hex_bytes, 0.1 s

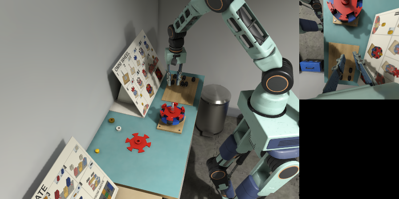R 125 873 1179, 0 100 0, -99 0 -12, 31. Base. Camera 996, 0 65 76, 100 0 0

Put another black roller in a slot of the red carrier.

7077E58697FD8038D5C60800800800
